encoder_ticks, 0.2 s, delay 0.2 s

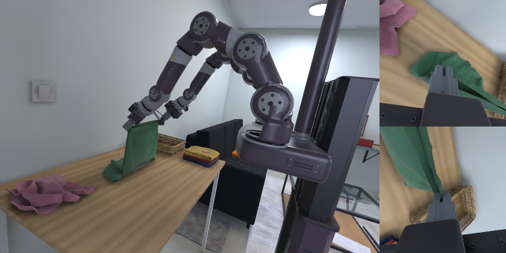R joints -5 43 3 106 1 -13 -83, 612 -140 270, 66 6 -75, 76 -6 65, 2. L joints -5 33 22 97 1 -16 26, 611 144 270, 69 -5 -72, 25 -92 31, 3. Torso joints 816. Base. Camera 69 758 463, 37 -91 -19, -91 -40 14
1990,2533,2085,3252,2055,1900,1100,2,1994,2425,2299,3148,2055,1864,2346,3,816,0,0,2048

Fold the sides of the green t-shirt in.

1985,2527,2158,3304,2050,1833,1108,3,1989,2447,2320,3236,2056,1777,2351,4,816,0,0,2048
